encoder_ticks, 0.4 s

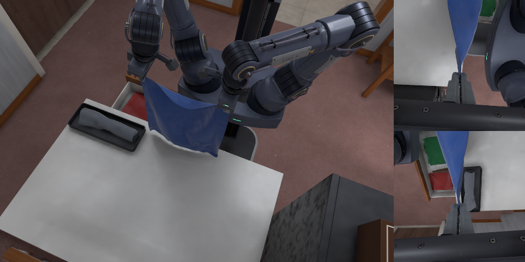R joints -21 -2 -2 99 -29 97 -70, 329 -260 1236, -6 -21 -98, 100 -2 -6, 2. L joints -38 17 8 91 -13 90 -43, 332 25 1228, -7 0 -100, -100 1 7, 2. Torso joints 589. Base. Camera 808 71 1940, -45 -13 -88, -36 93 5
1814,2027,2029,3173,1717,3156,1252,2,1619,2239,2134,3078,1895,3074,1563,2,589,0,0,2048

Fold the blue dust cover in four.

1849,2141,2004,3099,1723,3114,1214,0,1668,2325,2114,3007,1887,3062,1501,0,589,0,0,2048
